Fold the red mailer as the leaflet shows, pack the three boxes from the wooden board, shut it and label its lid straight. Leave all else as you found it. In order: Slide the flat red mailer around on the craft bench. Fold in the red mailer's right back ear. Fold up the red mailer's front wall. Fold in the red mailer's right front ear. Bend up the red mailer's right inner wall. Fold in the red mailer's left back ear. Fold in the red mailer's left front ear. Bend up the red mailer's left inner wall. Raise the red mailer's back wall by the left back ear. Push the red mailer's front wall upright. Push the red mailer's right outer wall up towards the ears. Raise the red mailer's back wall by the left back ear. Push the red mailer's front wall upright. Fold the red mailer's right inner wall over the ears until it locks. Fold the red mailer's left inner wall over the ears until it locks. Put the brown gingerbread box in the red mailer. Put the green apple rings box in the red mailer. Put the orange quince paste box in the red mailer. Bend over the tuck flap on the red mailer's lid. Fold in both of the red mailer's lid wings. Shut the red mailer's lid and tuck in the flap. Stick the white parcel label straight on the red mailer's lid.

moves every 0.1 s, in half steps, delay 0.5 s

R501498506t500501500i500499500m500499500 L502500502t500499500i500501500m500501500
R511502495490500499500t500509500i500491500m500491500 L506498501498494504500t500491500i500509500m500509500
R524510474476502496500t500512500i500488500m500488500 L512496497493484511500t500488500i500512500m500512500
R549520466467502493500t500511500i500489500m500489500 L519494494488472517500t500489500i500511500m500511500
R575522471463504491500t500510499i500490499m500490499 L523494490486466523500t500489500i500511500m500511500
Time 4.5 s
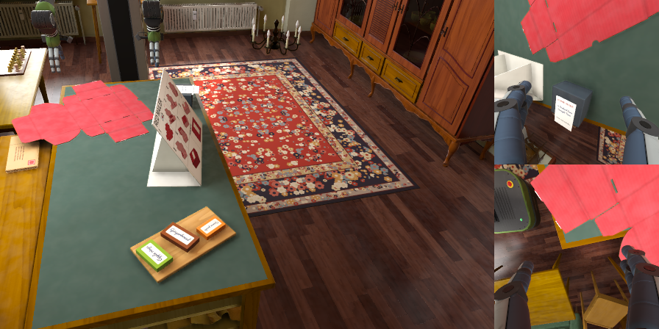C538 R295698687500600500515500401126t500425646i512574647m488574647e288612751 L408691684507588453487548587126t500575645i512426647m488426647e396629782

R598520487461504488500t500511500i500489500m500489500 L527494488486462525500t500489500i500511500m500511500
R612516504461506486500t500511500i500489500m500489500 L529492487484460527500t500489500i500511500m500511500
R621512519463508483500t500512500i500488500m500488500 L527492486484458527500t500489500i500511500m500511500
R622508531466508481500t500511500i500489500m500489500 L527490486484458527500t500489500i500511500m500511500
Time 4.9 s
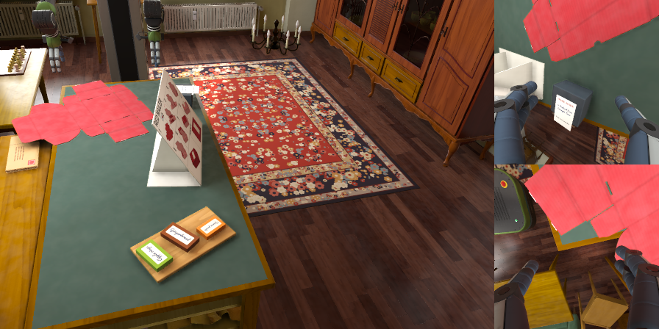C538 R298699683502600491514491401109t500436646i512562647m488562647e289615753 L409690683507587451479550584110t500564646i512437647m488437647e397629782

R619502541468508477500t500503500i500497500m500497500 L525490486483458529500t500497500i500502500m500502500
R614498551470508477500t500515498i500488499m500488499 L527490486483458529500t500485498i500511499m500511499
R609494562472510475500t500502500i500498500m500498500 L527492486481458528500t500499500i500501500m500501500
R604490572474510474500t500515498i500488499m500488499 L527492486484458527500t500486498i500512499m500512499
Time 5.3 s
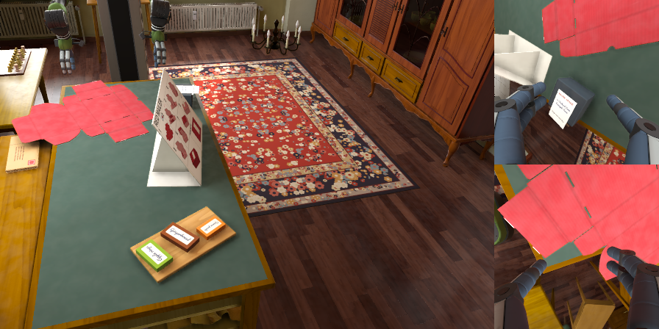C538 R314702681508595471510470405083t500449646i512549647m488549647e293626763 L413689681507583445456552573084t500551646i512450647m488450647e400630784

R599486581478510472500t500497500i500502500m500502500 L527492486484458527500t500502500i500500501m500500501
R592482591481508470500t500497500i500502500m500502500 L527492486484458527500t500502500i500499500m500499500
R585478598485508468500 L528492484482458526500
R577476605487508469500 L528492484482458526500
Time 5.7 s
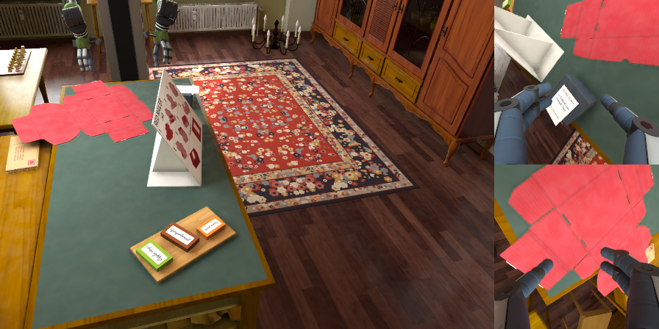C538 R332702687516588455502454411061t500461645i512539646m488539646e295636778 L417687678508579440433549556064t500540645i512459647m488459647e403631786

R570474611491508469500 L526492484482458526500
R562472616493508469500 L527492486483458529500
R553470621497508468500 L527492486483460529500
R547468625499508468500 L528492484483460529500
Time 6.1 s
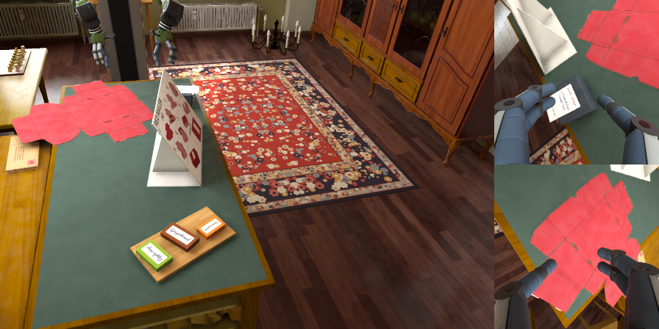C538 R345699698525580446491446416062t500460645i512540646m488540646e294643789 L420685676511576436418543537063t500540645i512460647m488460647e404632788

R539466628503508468500 L528492484484458527500
R530464631505506468500 L528492484484458527500
R522462633509506469500 L527492486484458527500
R514460636511506471500 L525492486484460527500
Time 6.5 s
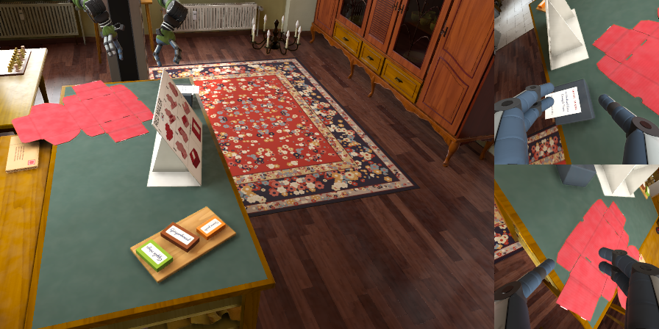C538 R356695715535572440478444420065t500458645i512541647m488541647e290649805 L424684673515571432406533513066t500542645i512459647m488459647e405634790

R508460631513504471500 L525494486482460526500
R502462627514504473500 L526492484482458526500
R498468610514504477500 L526494484484460525500
R495472594514502481500 L524494484486462525500
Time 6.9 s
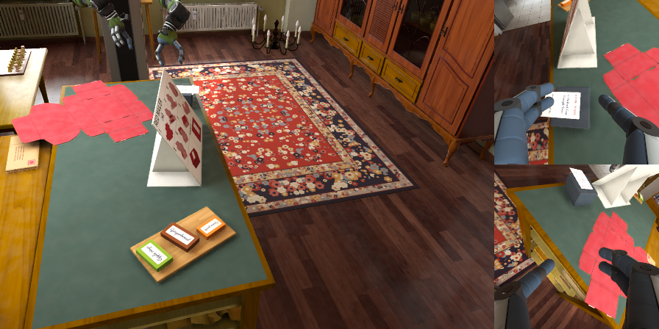C538 R363688737545565439464451421065t500458645i512541647m488541647e279653823 L429682670521568429402516487066t500542645i512459647m488459647e406635793

R496482566509502487500 L519496490488472519500
R499490538 L513500493493482511500
R500498518 L508502499
hold
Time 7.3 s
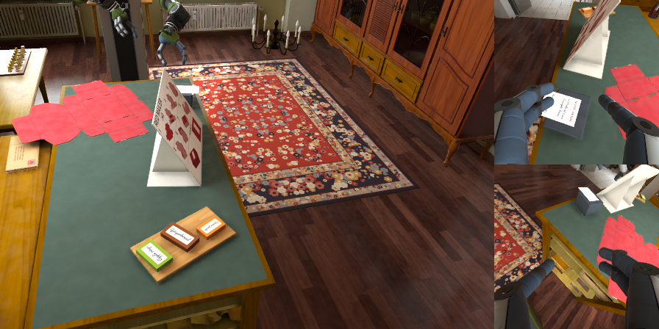C538 R363682755552563442456462419065t500458645i512541647m488541647e270653832 L432680668527565429406502467066t500542645i512459647m488459647e405636794

hold
hold
R502502502
hold
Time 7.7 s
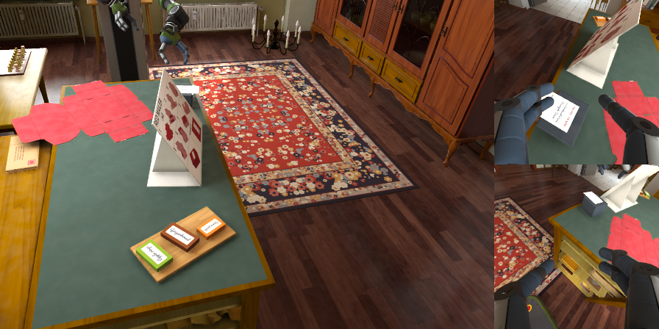C538 R363679765556561444452469418065t500458645i512541647m488541647e263652838 L435679666531564429412491453066t500542645i512459647m488459647e405636794

hold
L504506500
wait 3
L504502502
B503498498
B510494494
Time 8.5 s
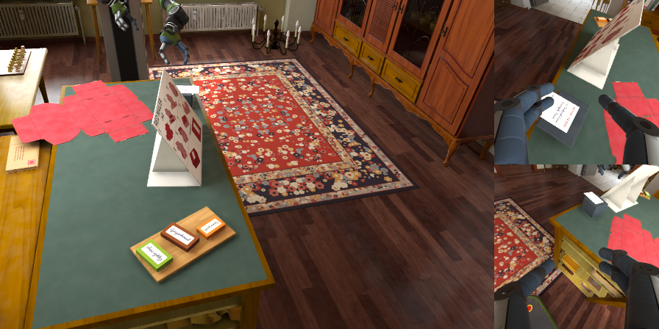C538 R362679765556561444452469418065t500458645i512541647m488541647e262652838 L435679666531564430412491453066t500542645i512459647m488459647e405636794

B521487488
B531480483
R499506492502500500500 B540474478
B547471474
B553467470
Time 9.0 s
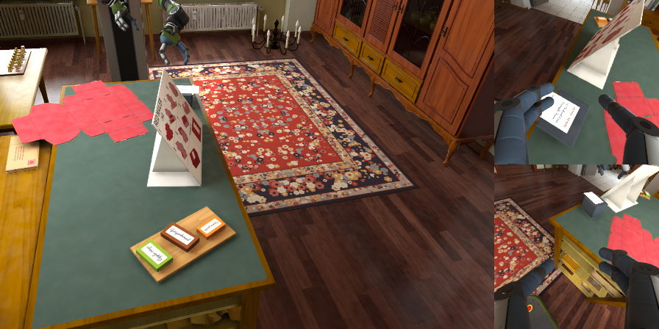C538 R362679765556561444452469418065t500458645i512541647m488541647e262652838 L435679666531564429412491453066t500542645i512459647m488459647e405636794

B555465468
B554463468
B552465469
B549467471
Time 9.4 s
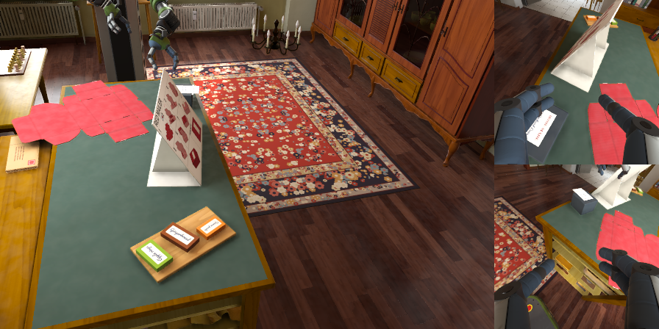C538 R352680747553562442448469420065t500458645i512541647m488541647e252651826 L419681644527564428410491458066t500542645i512459647m488459647e391637772

B545471474
R499502492 B538476478
B529482484
B518489490
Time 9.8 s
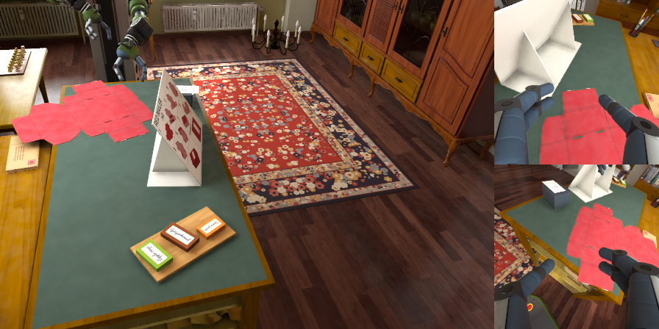C538 R333679727548561437442469425065t500458645i512541647m488541647e241651814 L391679619521563426407491465066t500542645i512459647m488459647e376638751

B508495496
hold
hold
hold
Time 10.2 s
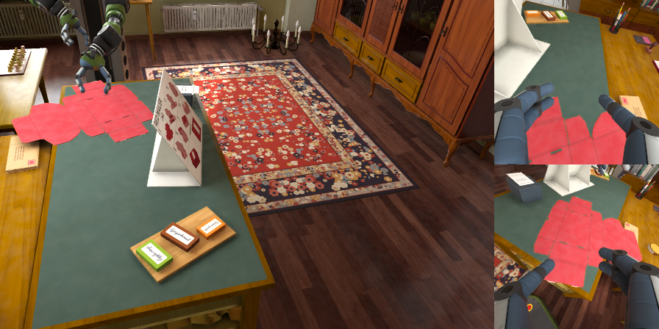C538 R311680702543562434436470430065t500458645i512541647m488541647e227651798 L360681590516564425404491473066t500542645i512459647m488459647e356637722

hold
hold
hold
hold
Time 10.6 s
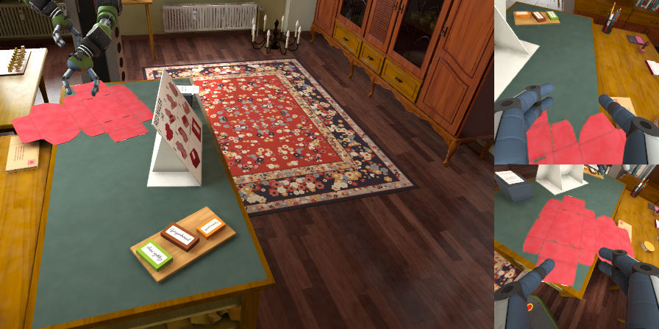C538 R308679701542562433435469430065t500458645i512541647m488541647e225651797 L356680588515564424404491474066t500542645i512459647m488459647e354638720

hold
hold
hold
hold
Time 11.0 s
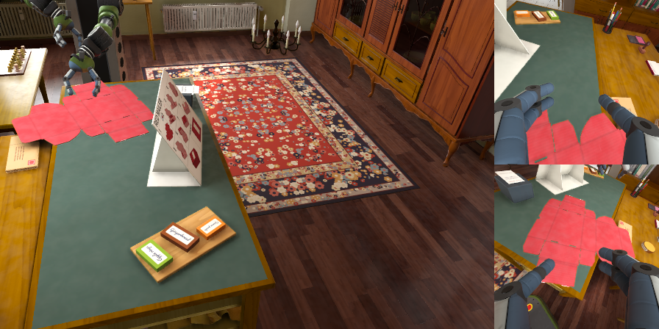C538 R308680700542562434435469430065t500458645i512541647m488541647e226651797 L357680587514564424404491474066t500542645i512459647m488459647e354637720

hold
hold
R500502504 L500500504
R500512504e502514498 L500512504e500512498
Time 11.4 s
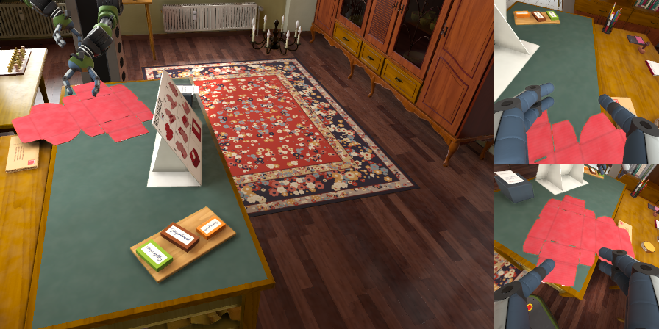C538 R308679700542562433435469431065t500458645i512541647m488541647e226651797 L357680588514564424404491474066t500542645i512459647m488459647e354637720

R500530502e502530498 L500528502e500528498
R500548502e502546498 L500548502e500544496
R498562500e500554500 L498562500e500552496
R498566502e500558500 L498564502e500554496
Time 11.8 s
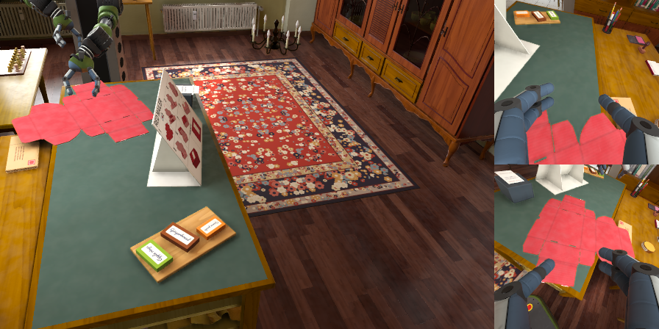C538 R308680700542562433435469430065t500458645i512541647m488541647e226651797 L357680587514564424404491474066t500542645i512459647m488459647e354637720

R498562502e500558500 L500560502e500556498
R500558504e500558500 L500556504e500556498
R500556502e502558498 L500556504e500556498
R500554502e502558498 L500554502e500556498
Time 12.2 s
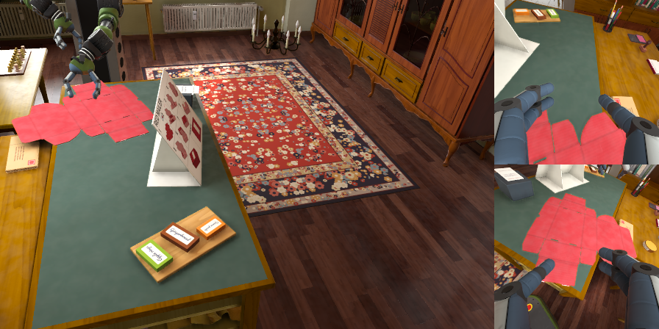C538 R308685700542562433435469430065t500458645i512541647m488541647e226657797 L357685587514564424404491474066t500542645i512459647m488459647e354642719

R500556502e502558498 L500556502e500556498
R500554502e502558498 L500554502e500556498
R500554502e502558498 L500552502e500556498
R500544502e502558498 L500544502e500558500
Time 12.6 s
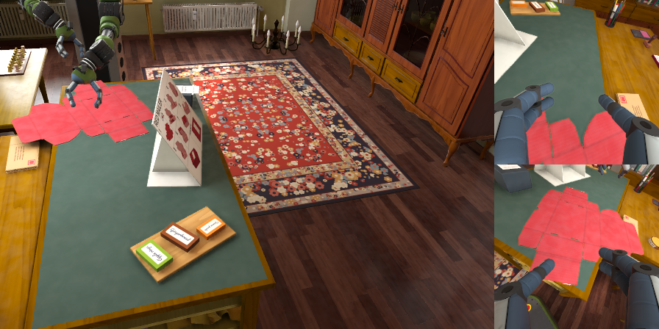C538 R308695700542562433435469430065t500458645i512541647m488541647e226666797 L357695587514564424404491474066t500542645i512459647m488459647e354651720

R500530502e502546498 L498528502e500544500
hold
L498502502
hold
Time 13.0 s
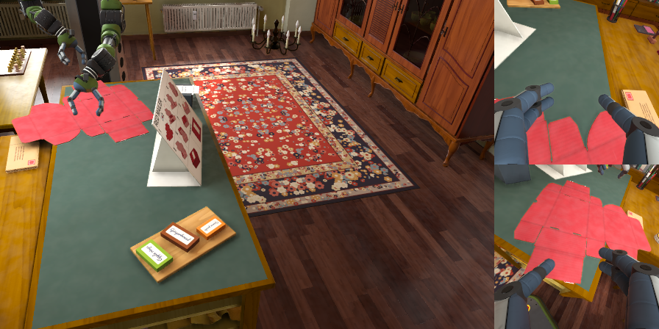C538 R308702700542562433435469430065t500458645i512541647m488541647e226672797 L357703587514564424404491474066t500542645i512459647m488459647e354658719

hold
R518506502 L504514504
R538510499 L506528505
R560516497 L510540505
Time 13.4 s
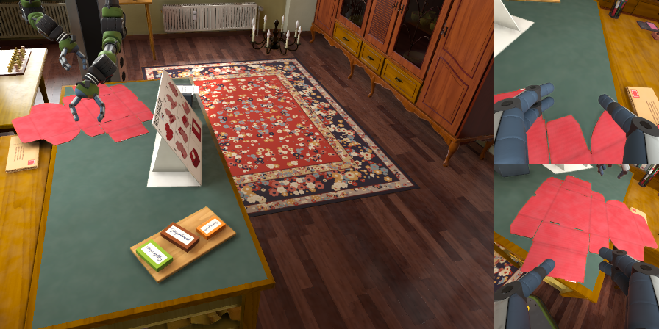C538 R308708700542562433435469431065t500458645i512541647m488541647e226680797 L357709587515564424404491474066t500542645i512459647m488459647e354666720

R575518497 L510542503500498500500
R576518499 L508532503
R574516499
R574516501
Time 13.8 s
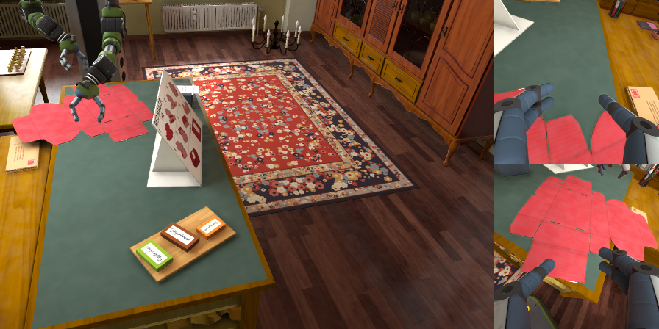C538 R310709700542562433435469431065t500458645i512541647m488541647e226680795 L357711588514564424404491474066t500542645i512459647m488459647e354666720

R576518499500498500500
R576518499
R568516498
R548512500
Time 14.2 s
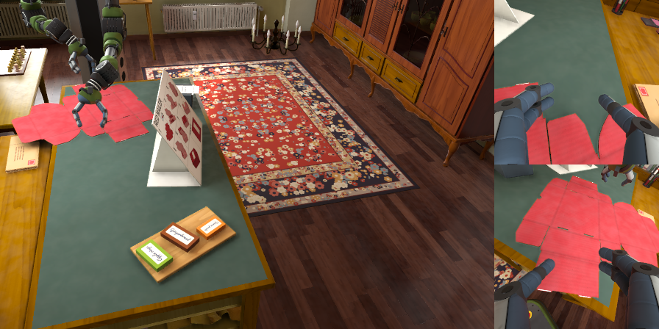C538 R322712699542562433435469431065t500458645i512541647m488541647e229682788 L358716588515564424404491473066t500542645i512459647m488459647e354665719

hold
hold
hold
hold
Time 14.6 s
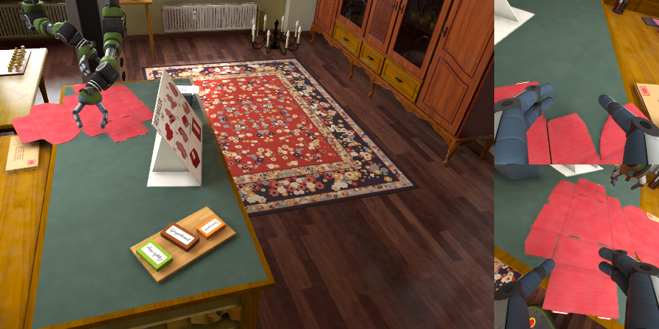C538 R334715699542562433435469430065t500458645i512541647m488541647e235682782 L358717588515564424404491473066t500542645i512459647m488459647e354665719

hold
hold
R498498502 L498496504
L496494504
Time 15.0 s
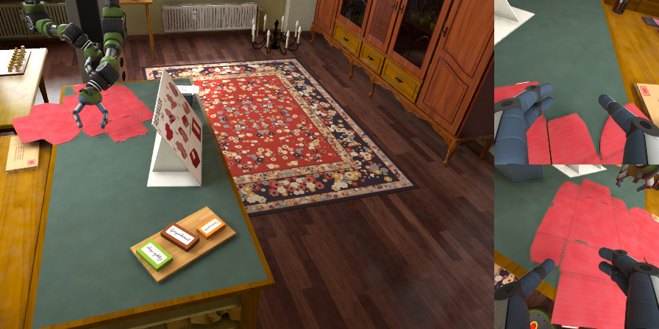C538 R337716699542562434435469430065t500458645i512541647m488541647e237682780 L358716588515564424404491473066t500542645i512459647m488459647e354665719

hold
R498498504 L496494504
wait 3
R498524502 L498522502
R496546500 L498546500
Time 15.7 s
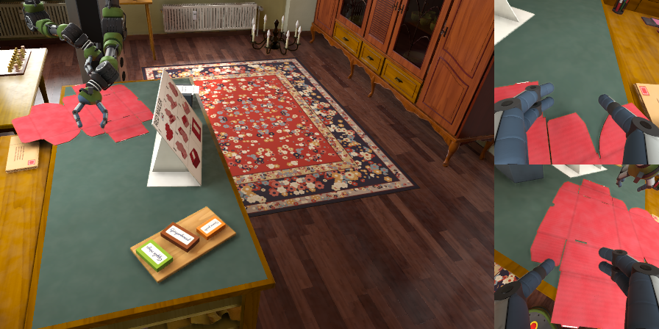C538 R337716699542562434436469430065t500458645i512541647m488541647e237682780 L358716588515564424404491473066t500542645i512459647m488459647e354666719

R496558500 L498556500
R496552500 L498550500
R498542502 L498540502
R498534502 L498532504
